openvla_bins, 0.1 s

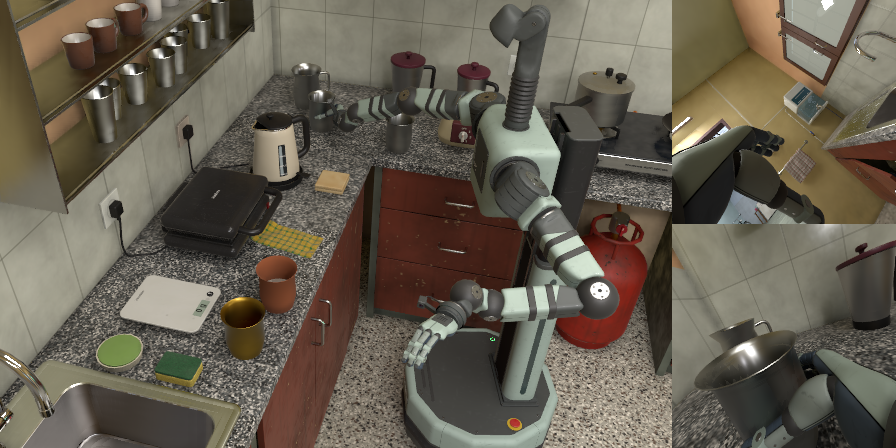R -46 -423 2492, -78 -4 62, 56 -49 67, 81, tips 13 -16 101, 18 90 104, 4 86 105, -10 86 102. L 157 277 1324, -45 89 -12, 36 30 88, 81, tips 13 10 103, 18 -89 104, 3 -90 105, -11 -90 102. Camera 1220, 1 -80 -60

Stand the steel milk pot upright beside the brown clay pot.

128 128 128 128 128 128 255 128 136 131 128 125 129 128 129 128 128 129 128 128 128 128 128 128 128 255 128 128 128 128 128 128 128 128 128 128 128 128
